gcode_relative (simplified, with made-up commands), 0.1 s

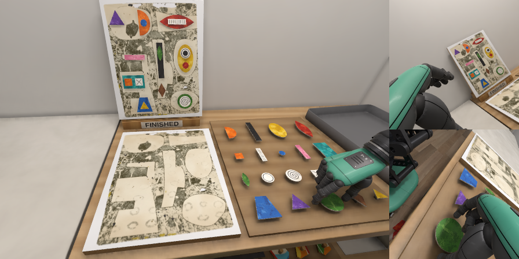R 374 -398 30, 0 0 -100, 3 100 0, 45, tips 15 6 124, 15 87 126, 6 44 74, -10 41 66, -21 39 60. L 355 362 304, 49 -45 -75, -72 26 -64, 96, tips 15 12 123, 21 -106 124, 4 -106 125, -13 -107 122, -28 -104 102. Base. Head -9 26. Camera 166 -14 421, 80 -14 -58, -15 -99 3

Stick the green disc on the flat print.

T1 G91 G1 X0.0 Y0.0 Z0.0 A0.0 B0.0 C0.0 S41.1
T1 M100 (thumb) 0.0 2.5 0.0
T1 M100 (index) 0.0 -2.1 0.0
